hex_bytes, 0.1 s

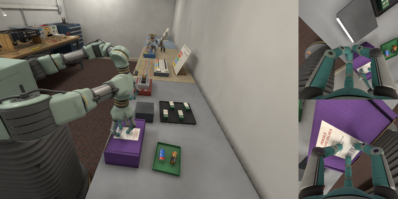R -92 480 481, -1 100 0, -99 -1 10, 36, tips 0 -25 146, 23 13 147, -22 13 146. L -78 422 684, 21 98 -2, 97 -21 -9, 6, tips 0 21 147, 6 2 144, -5 2 144. Base. Camera 576, 4 53 85, 100 -7 0

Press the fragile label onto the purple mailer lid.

800800800800800800BE98008008008008008008008008007FF7FC7FC800800800F26800800800800800800800800800800800800
